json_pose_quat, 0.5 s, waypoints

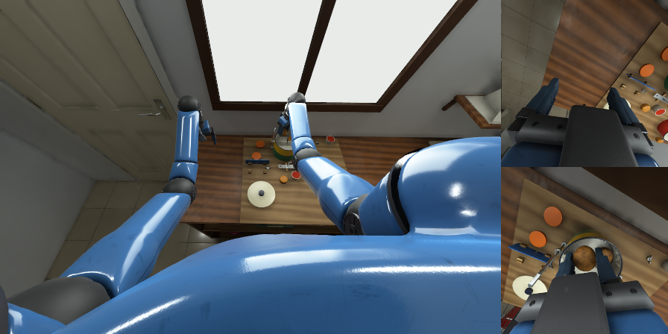R 671 -362 170, 13 5 -99, 36 -93 0, 41. L 634 74 246, 0 0 -100, 0 -100 0, 94. Base. Camera 95 -17 893, 48 -13 -87, -25 -97 0
{"right": {"position": [0.671, -0.362, 0.170], "rotation": [0.013, -0.981, -0.181, -0.069], "gripper": 0.041}, "left": {"position": [0.634, 0.074, 0.246], "rotation": [0.000, -1.000, 0.000, 0.000], "gripper": 0.094}, "base": [0.000, 0.000, 0.000]}

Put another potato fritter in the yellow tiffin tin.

{"right": {"position": [0.672, -0.363, 0.148], "rotation": [0.012, -0.981, -0.182, -0.069], "gripper": 0.040}}
